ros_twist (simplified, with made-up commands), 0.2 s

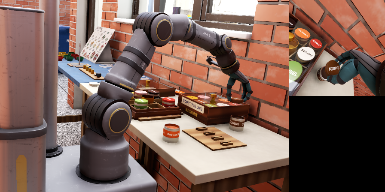R 599 93 918, 0 0 -100, 98 -22 0, 44, tips 12 11 104, 18 68 106, 3 67 105. Base. Camera -225 -713 1175, 46 85 -25, 88 -46 9

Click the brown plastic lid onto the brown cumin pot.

twist: {linear: {x: 0.022, y: -0.030, z: -0.063}, angular: {x: -0.02, y: 0.02, z: 0.64}}
gripper: {position: 0.029}
thumb: {thumb_x: 0.000, thumb_y: 0.000, thumb_z: 0.000}
index: {index_x: 0.000, index_y: 0.000, index_z: 0.000}
middle: {middle_x: 0.000, middle_y: 0.000, middle_z: 0.000}
cmd_vel: {linear: {x: 0.000, y: 0.000}, angular: {z: 0.00}}
